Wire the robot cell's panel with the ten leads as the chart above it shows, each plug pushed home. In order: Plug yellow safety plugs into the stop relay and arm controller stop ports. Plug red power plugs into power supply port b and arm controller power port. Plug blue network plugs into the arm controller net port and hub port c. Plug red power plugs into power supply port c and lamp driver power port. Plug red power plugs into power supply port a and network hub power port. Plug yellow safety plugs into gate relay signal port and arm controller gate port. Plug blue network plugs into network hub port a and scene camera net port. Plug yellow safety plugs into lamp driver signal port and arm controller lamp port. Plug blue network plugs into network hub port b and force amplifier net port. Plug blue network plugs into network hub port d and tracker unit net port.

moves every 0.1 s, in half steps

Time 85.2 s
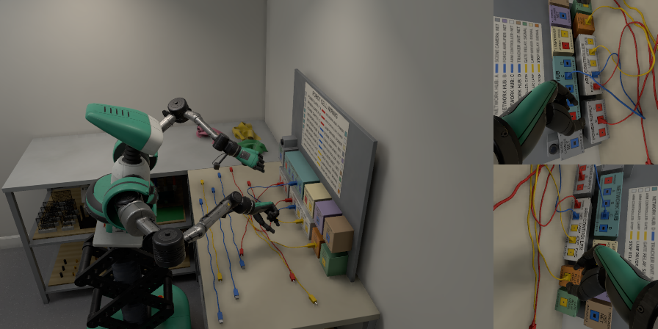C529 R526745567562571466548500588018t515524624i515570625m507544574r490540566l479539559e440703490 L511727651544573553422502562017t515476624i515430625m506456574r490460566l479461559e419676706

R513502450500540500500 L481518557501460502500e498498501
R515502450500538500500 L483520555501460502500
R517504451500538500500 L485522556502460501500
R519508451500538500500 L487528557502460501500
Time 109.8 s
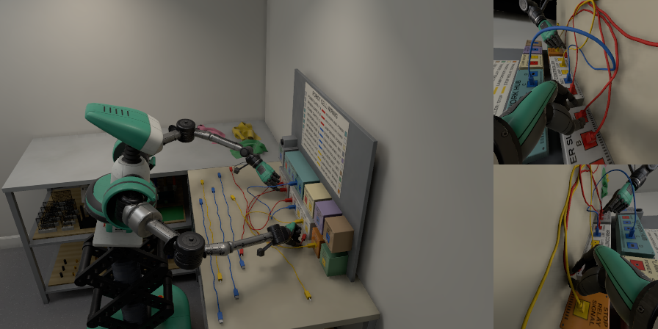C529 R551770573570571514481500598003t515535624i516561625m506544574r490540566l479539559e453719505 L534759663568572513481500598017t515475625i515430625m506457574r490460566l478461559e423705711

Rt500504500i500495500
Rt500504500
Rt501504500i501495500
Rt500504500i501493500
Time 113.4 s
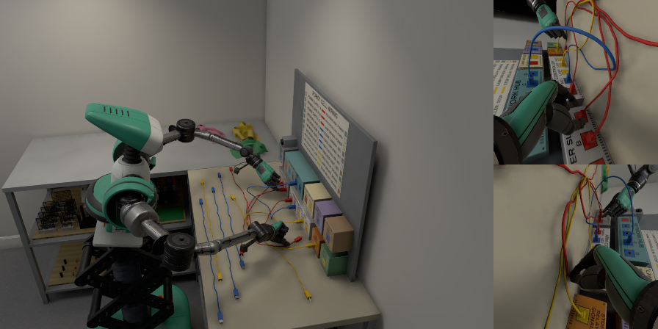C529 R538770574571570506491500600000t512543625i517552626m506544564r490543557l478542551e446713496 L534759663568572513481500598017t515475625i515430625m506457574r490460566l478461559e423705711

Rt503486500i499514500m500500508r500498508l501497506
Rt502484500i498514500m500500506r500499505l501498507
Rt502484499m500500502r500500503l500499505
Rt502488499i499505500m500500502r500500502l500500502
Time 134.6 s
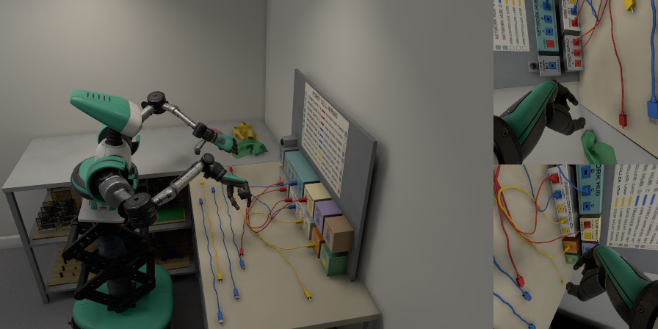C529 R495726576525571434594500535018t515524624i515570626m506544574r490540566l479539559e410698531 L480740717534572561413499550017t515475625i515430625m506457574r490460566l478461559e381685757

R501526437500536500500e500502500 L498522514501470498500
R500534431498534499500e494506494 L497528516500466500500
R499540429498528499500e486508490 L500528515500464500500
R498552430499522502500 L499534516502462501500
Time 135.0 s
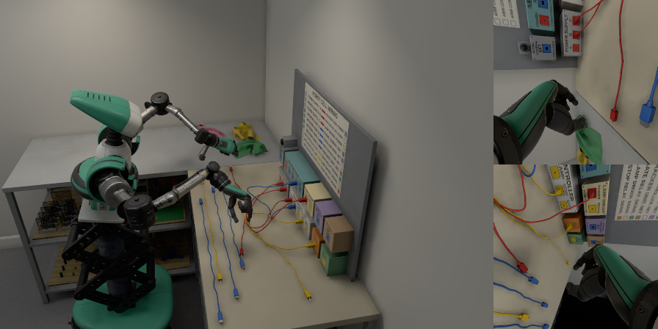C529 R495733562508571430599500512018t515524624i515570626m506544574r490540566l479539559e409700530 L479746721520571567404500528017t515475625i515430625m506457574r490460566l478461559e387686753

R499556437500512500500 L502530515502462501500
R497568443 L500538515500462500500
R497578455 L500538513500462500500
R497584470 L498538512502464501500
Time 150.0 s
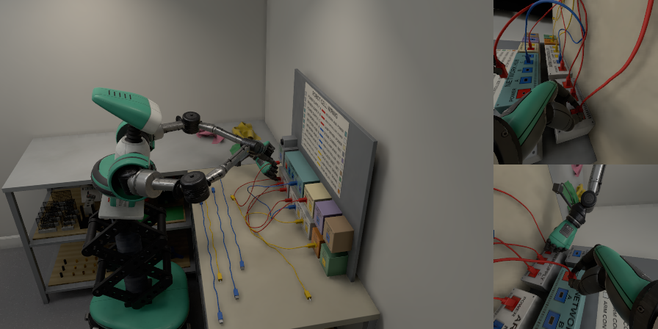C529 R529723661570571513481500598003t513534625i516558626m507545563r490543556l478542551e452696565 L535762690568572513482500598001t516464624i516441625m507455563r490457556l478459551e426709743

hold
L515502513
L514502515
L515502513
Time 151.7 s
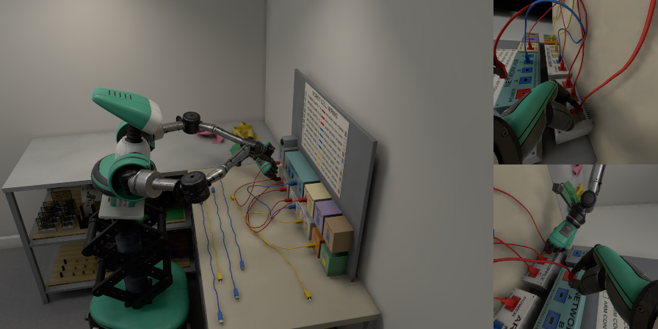C529 R529723661570571513481500598003t513534625i516558626m507545563r490543556l478542551e452696565 L535762690568572513481499598000t517463623i516440625m507455563r490457556l478459551e426708744

L492498498
L492498500
hold
L494498498
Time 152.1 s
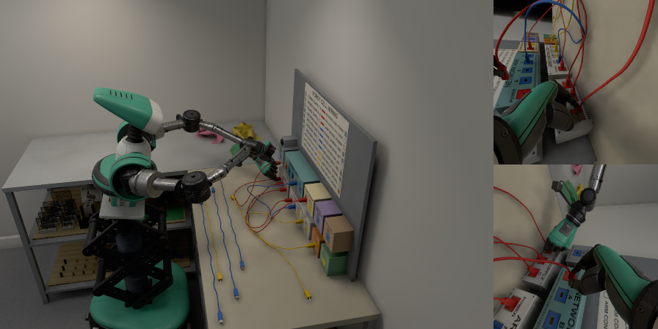C529 R530723661569571513481500598003t513534625i516558626m507545563r490543556l478542551e453696565 L534762690569571514481499598000t515463623i516440625m507455563r490457556l478459551e426706744

hold
Lt504475489i505527488
L498498499t501491497i501510497
L502500501t500501500i500499500
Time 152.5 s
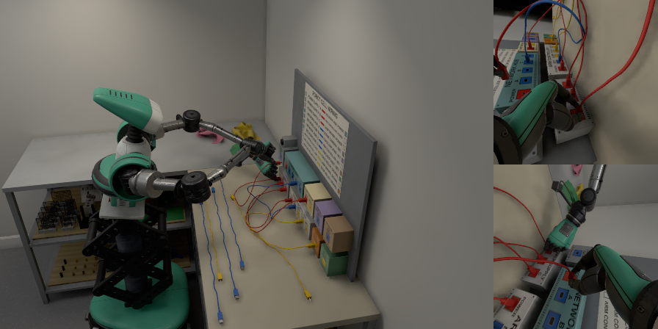C529 R530723661569571513481500598003t513534625i516558626m507545563r490543556l478542551e452696565 L534762690569571514481499598001t515464624i516440626m507455563r490457556l478459551e426706744

L504500501t500501500i500499500
L502500501t500501500i500498500
R500500500 L494498498t500502500i500498500
L486494498t500507500i500495500m500500502r500501501l500501501
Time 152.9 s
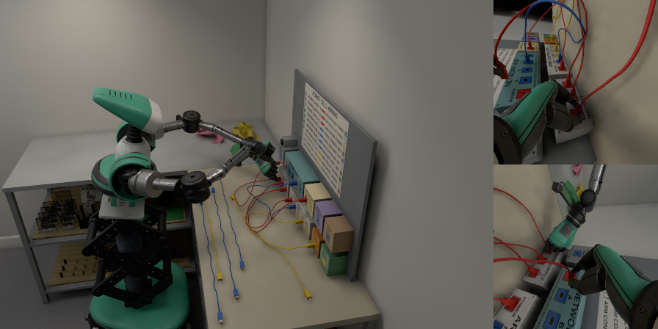C529 R529723661569571513481500598003t513534625i516558626m507545563r490543556l478542551e452696565 L534762690569572514481499598005t515466624i515437626m507455563r490457556l478459551e426707744

R499500502 L477484499t500511500i500492499m500502504r500500503l501502503
R498502506 L470474503t500508500i500495499m500501507r500501504l501502505
R497506516 L457464510m500500506r500501503
R499512523 L447460517m499500506r501503504
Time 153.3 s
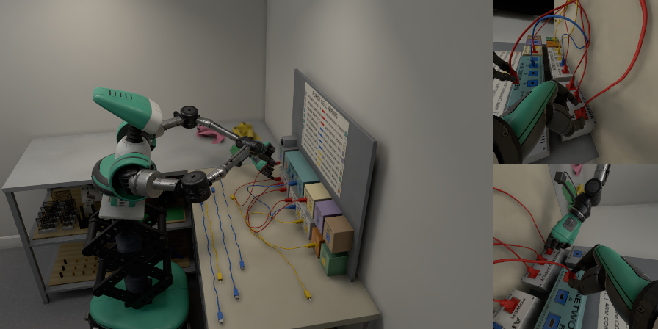C529 R529724662569571513481500598003t513534625i516558626m507545563r490543556l478542551e453696566 L528758691569571514481500598016t515475624i515431625m507457569r490458560l478461555e422701749

R502520528 L445460523498500499500i500500501m499500505r500502504l500500502e458458541
R506524527 L449466522t500500501m500500502r500501505
R508526521 L466476517500500500500m500499502l500500502
R511524512 L481488509
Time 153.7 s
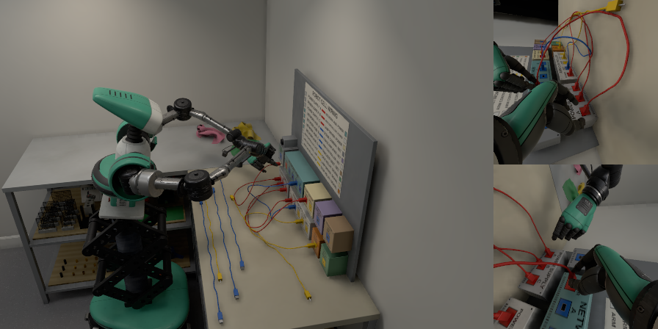C529 R530729668569571513481500598003t513534625i516558626m507545563r490543556l478542551e455698570 L518751695569571513481500598017t515476624i516430626m506457573r490460565l478461557e413694756

R509518505 L493494502l501500502
R506508502503498499500
hold
R498500499500500500500
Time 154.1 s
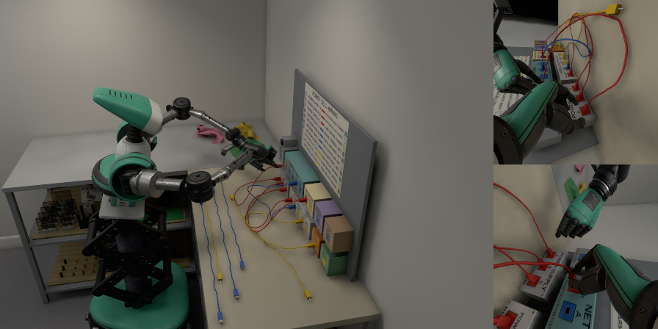C529 R532731668570570514480500598003t513534625i516558626m507545563r490543556l478542551e455700571 L517750695569571514481500598017t515475625i516430626m506456574r490460566l479461559e413694757

hold
hold
R500498500
hold
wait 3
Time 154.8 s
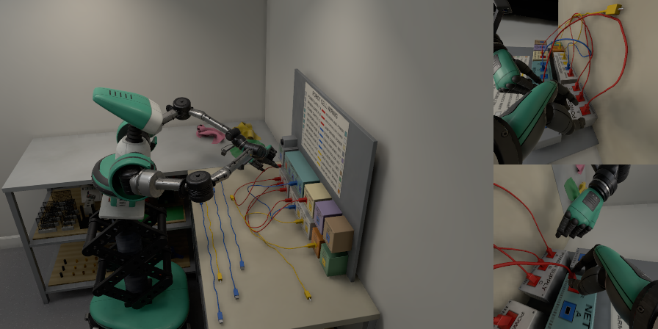C529 R532731668569571514481500598003t513534625i516558626m507545563r490543556l478542551e455700571 L517750695569571514481500598017t515475625i516430626m506456574r490460566l479461559e413694757

R504498499499502504500
R511496499498504506500
R514494502e505492516 L500500500
R514498502499502502500e504492514
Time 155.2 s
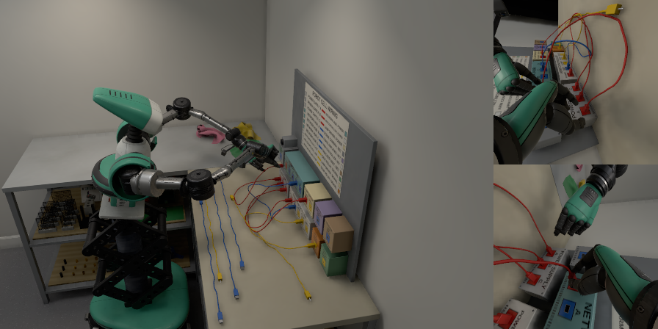C529 R534731669568573512482500598003t513534625i516558626m507545563r490543556l478542551e456699573 L517750695569571514480500598017t515475625i516430626m506456574r490460566l479461559e413694757

R512500502
R510500501
R506500500
R502498501
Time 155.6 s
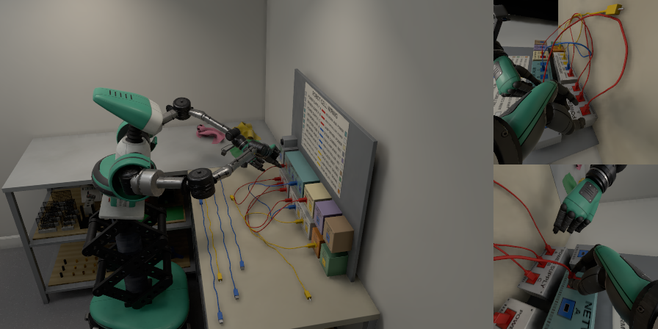C529 R536731669568573512483500598003t513534625i516558626m507545563r490543556l478542551e456699575 L517750695569571514481500598017t515475625i516430626m506456574r490460566l479461559e413694757

hold
hold
hold
R504500499t504523492i505477490
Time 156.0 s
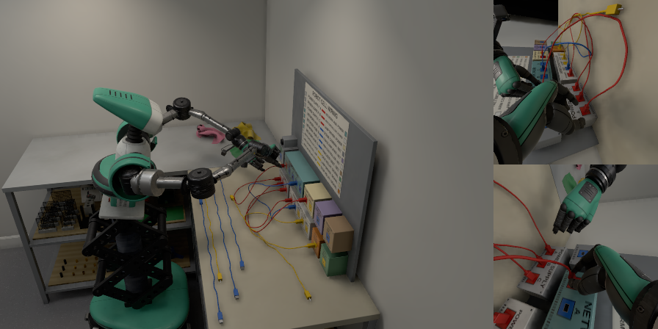C529 R536731669568573512483500598003t513534625i516558626m507545563r490543556l478542551e456699575 L517750695569571514481500598017t515475625i516430626m506456574r490460566l479461559e413694757

R507502498500498500500t505534485i507467482m500500501r500500501
R511502497t506538481i508463478
R513504498500496500500t506539481r499500500
hold
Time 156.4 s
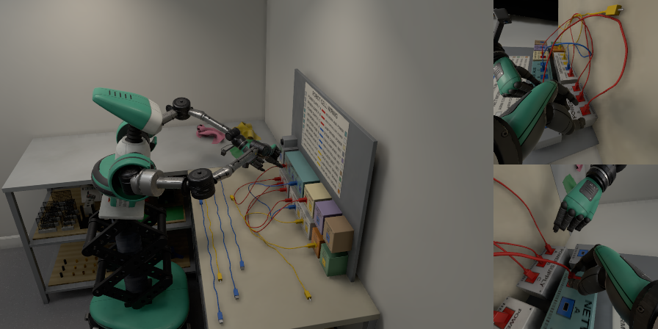C529 R537731668567573513480500598002t513534625i516556626m507545563r490543556l478542551e457700576 L517750695569571514481500598017t515475625i516430626m506456574r490460566l479461559e413694757

R509504499m500500499
hold
hold
R512502502
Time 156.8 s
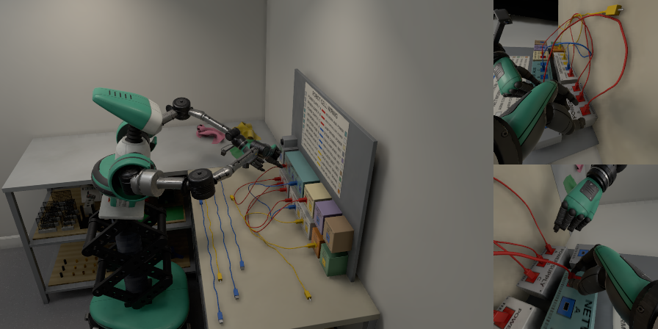C529 R537731668567573513480500598002t513534625i516556626m507545563r489543556l478542551e457700576 L517750695569571514481500598017t515475625i516430626m506456574r490460566l479461559e413694757

R518504503
R520504504
R522504503
R523506501 L504504501500500500500
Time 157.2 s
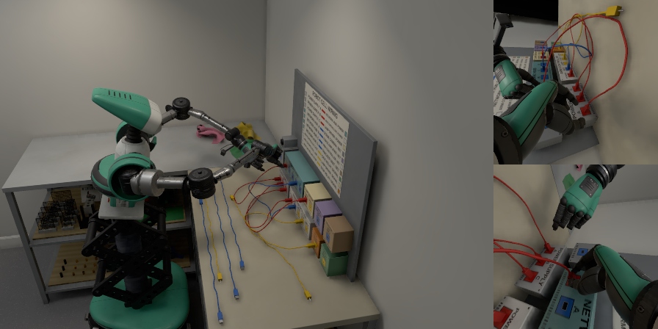C529 R538731669567573513480500598002t515533625i517556626m507545563r489543556l478542551e457700578 L517750695569571514480500598017t515475625i516430626m506456574r490460566l479461559e413694757

R518506501
hold
R518506497
R518504497 L506502500
R517504499
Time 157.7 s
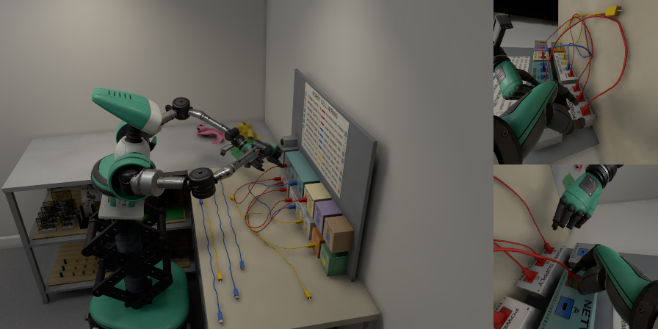C529 R538731669567573513480500598002t515534625i517556626m507545563r489543556l478542551e458700578 L517750695569571514480500598017t515475625i516430626m506456574r490460566l479461559e413694757

R516504501
R516506501
hold
R517508499
hold
R517506499
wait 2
R508504500
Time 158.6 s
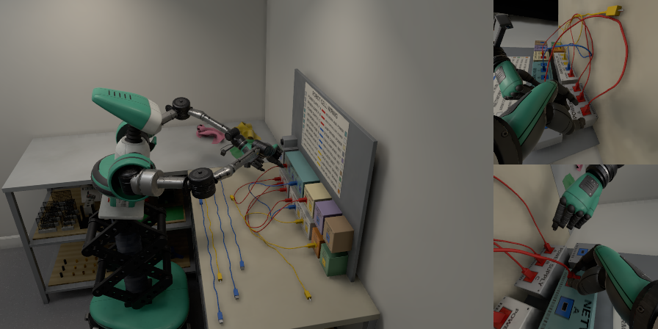C529 R538731669567573513480500598002t515533625i517556626m507545563r489543556l478542551e458701578 L517750695569571514481500598017t515475625i516430626m506456574r490460566l479461559e413694757

R499502502
R493500502500502500500
R492498500500502500500
R492498500t506540480i507465479
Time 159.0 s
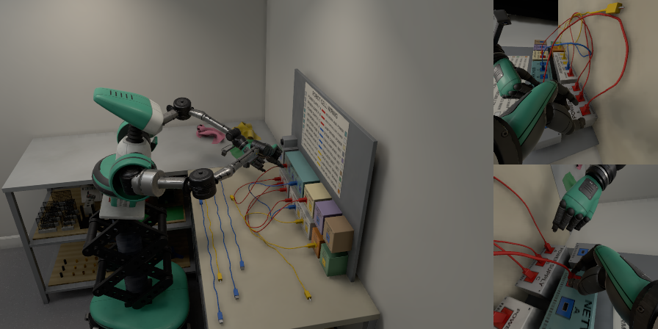C529 R538731669567573512482500598002t513534625i516556626m507545563r489543556l478542551e457700577 L518750695569571514481500598017t515475625i516430626m506456574r490460566l479461559e413694757

L497498501
hold
hold
R499498504t506531487i505472486
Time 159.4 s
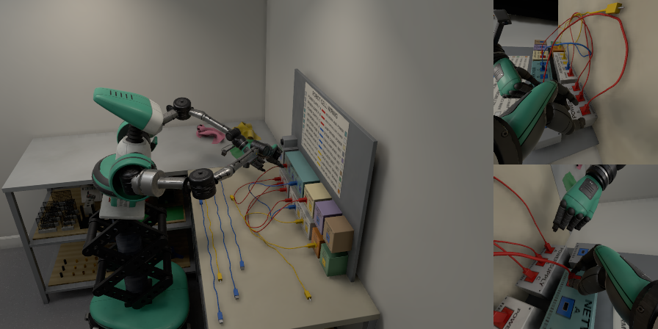C529 R538731669568573512482500598002t512534625i516556626m507545563r489543556l478542551e457700576 L518750695569571514481500598017t515475625i516430626m506456574r490460566l479461559e413694757

R503500503500498500500t502511497i501490497
Rt500499500i500501500
R501500503500498500500i500501500
R494498500500500500500t500499500i500502500
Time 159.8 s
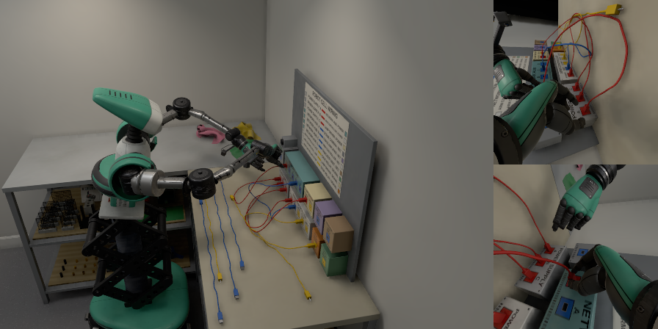C529 R538731669567573513481500598006t513531625i516558626m507545563r489543556l478542551e457700577 L517750695569571514480500598017t515475625i516430626m506456574r490460566l479461559e413694757

R484494497500502500500t500499500 L500498500
R470486495t500496499i499505499m500500502r500499501l500499501e491480476 L492490498
R456478493t501491499i499510499r500498504l500500503 L484478497
R441476488t502493499m500499507r500499504l500499504 L472458496
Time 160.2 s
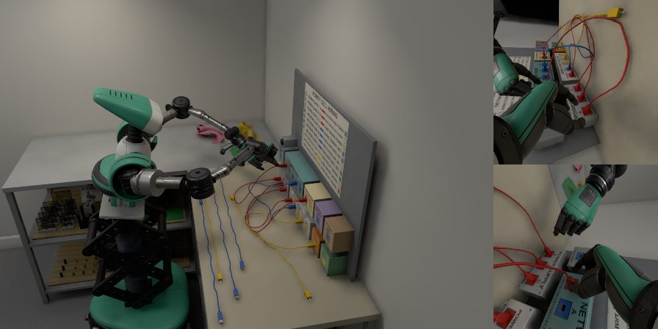C529 R531728668568572512482500598015t513525625i515565625m507545564r490541559l478542553e456697573 L515747695569571514480500598017t515475625i516430626m506456574r490460566l479461559e412693758

R431478487t502496500m500497506r501498504l501498506 L463440493
R429476486m500499507r501499505 L463422493
R433476488t501501500m499500505r500499505l500499502 L465416491e470462510
R442478491r500501503l500500502 L473424494e475464505
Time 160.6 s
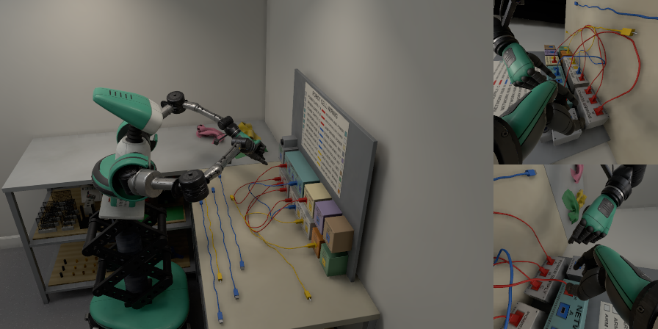C529 R517723665568572512482500598018t515524624i515570625m506543572r490540565l478540558e451694563 L508731693569571514481500598017t515475625i516430626m506456574r490460566l479461559e406686760

R456482493m500500502r500500502 L480438496
R474488496 L490462499
R488494498m500500501 L498482499
Rl501499501
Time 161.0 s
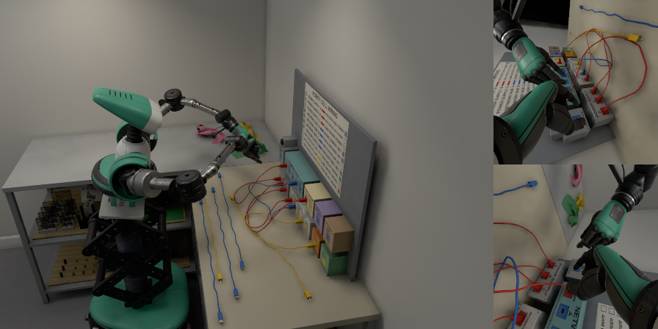C529 R512721664568573512482500598017t515524624i515570625m506543574r490540566l478540559e449692560 L506725693569571514480500598017t515475625i516430626m506456574r490460566l479461559e403683761

L500498500
hold
hold
hold
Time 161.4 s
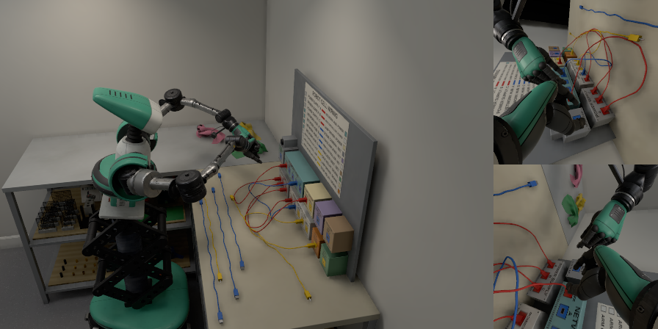C529 R512721664568573512482500598017t515524624i515570625m506543574r490540566l479539560e449692560 L506724693569571514480500598017t515475625i516430626m506456574r490460566l479461559e403683761

B500496500
B499488500
B499479500
B498471500
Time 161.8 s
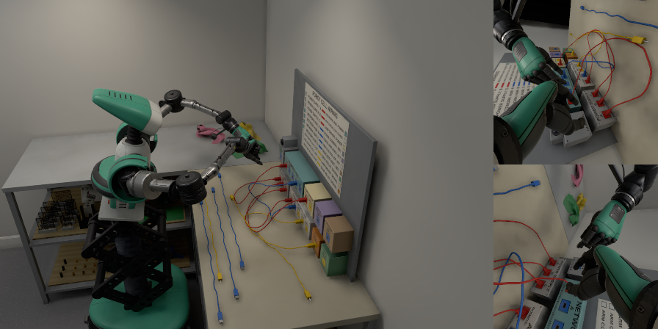C529 R513721657568573512482501598017t515524624i515570625m506543574r490540566l479539560e450692552 L507724686569571514481500598017t515475625i516430626m506456574r490460566l479461559e404683753

B497464500
B496456501
R499498497 B497450501
B496445500
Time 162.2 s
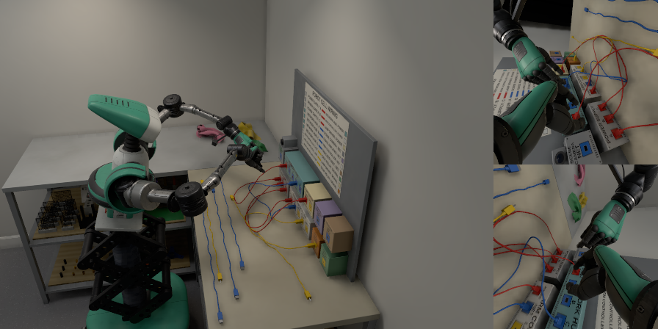C529 R515721640568573512481501598017t515524624i515570625m506543574r490540566l479539560e452692538 L509724669569571514480500598017t515475625i516430626m506456574r490460566l479461559e406683739

B495441500
B495438501
B496437501
B495436500
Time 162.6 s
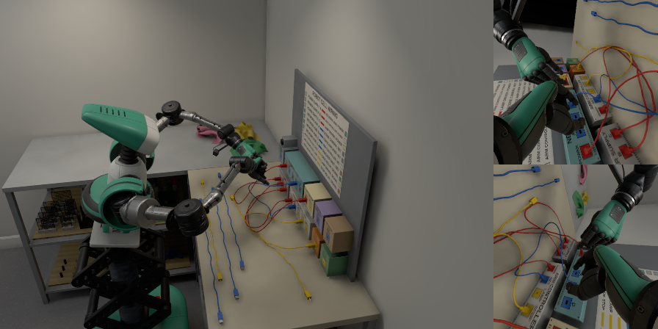C529 R518721614568573512481500598017t515524624i515570625m506543574r490540566l479539560e455692513 L512724643569571514480500598017t515475625i516430626m506456574r490460566l479461559e409683714

B495437500
B495439500
B496443500
B496447500
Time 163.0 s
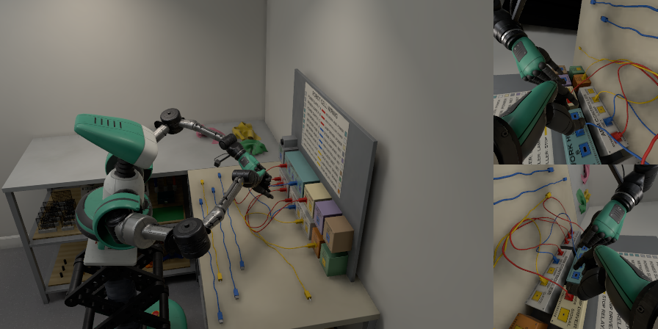C529 R521721589568573513481500598017t515524624i515570625m506543574r490540566l479539560e458692488 L515724618569571514480500598017t515475625i516430626m506456574r490460566l479461559e412683689

B497453500
B497459501
B497466501
B498474500
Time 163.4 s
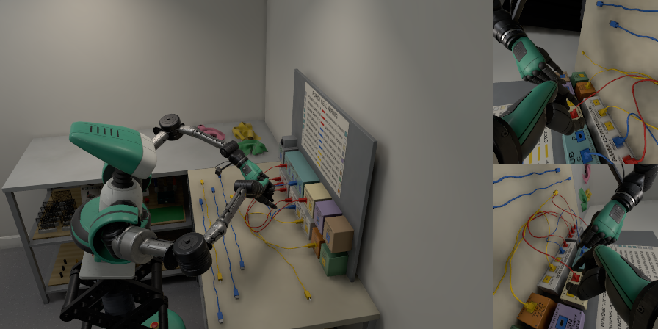C529 R524721572568573513481500598017t515524624i515570625m506543574r490540566l479539560e461692468 L518724601569571514480500598017t515475625i516430626m506456574r490460566l479461559e414683669

B499483500
hold
hold
hold
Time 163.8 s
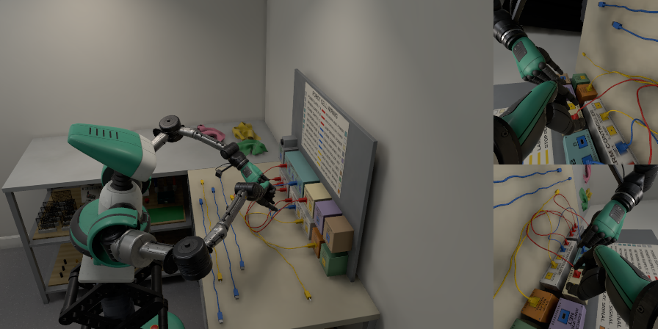C529 R524721571567573513481500598017t515524624i515570625m506543574r490540566l479539560e461692466 L518725600569571514480500598017t515475625i516430626m506456574r490460566l479461559e415683667

hold
hold
L499500497500498500500
R501500496500502500500 L497500503500496500500
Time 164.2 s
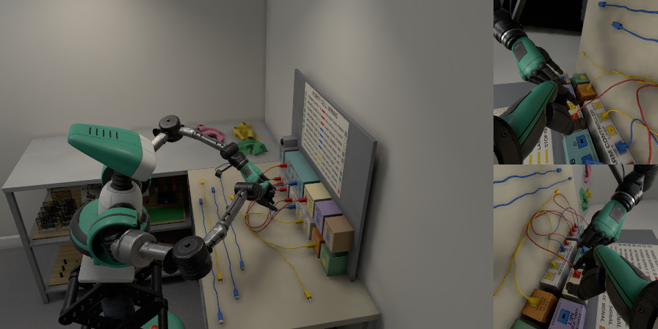C529 R524721571568573513481500598017t515524624i515570625m506543574r490540566l479539560e461692466 L518725599569571515479500598017t515475625i516430626m506456574r490460566l479461559e415683667

R503502490500508500500 L493500508500488500500
R505504483500512500500 L490502512500480500500
R510506476500516500500 L486504512500472500500
R512508470500520500500 L482504517500464500500
